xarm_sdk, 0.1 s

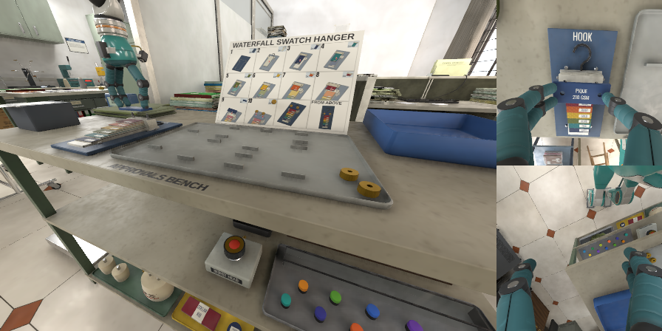R 286 -240 256, 0 -1 -100, 0 100 -1, 126, tips 0 -75 146, 12 74 147, -12 74 147. L 313 635 85, -1 0 -100, 34 -94 0, 67, tips 0 43 146, 12 -41 147, -12 -41 147. Base. Camera 161 61 138, 66 60 -45, 67 -74 0
right.set_servo_cartesian([286.4, -240.4, 256.2, -179.5, -0.3, 179.9])
right.set_gripper_position(850)
right.move_thumb(0.0, -74.9, 145.6)
right.move_index(11.5, 73.7, 146.7)
right.move_middle(-11.5, 73.7, 146.7)
left.set_servo_cartesian([313.0, 634.7, 85.4, 179.9, 0.4, 20.0])
left.set_gripper_position(452)
left.move_thumb(0.0, 43.3, 145.6)
left.move_index(11.5, -40.9, 146.6)
left.move_middle(-11.5, -40.8, 146.5)
base.move(0.0, 0.0, 0.0)

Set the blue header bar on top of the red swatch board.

right.move_index(11.5, 73.6, 146.8)
left.set_servo_cartesian([314.9, 634.8, 84.4, 180.2, 0.5, 20.3])
left.set_gripper_position(351)
left.move_thumb(0.0, 27.3, 143.4)
left.move_index(11.5, -28.1, 144.7)
left.move_middle(-11.5, -29.4, 145.2)
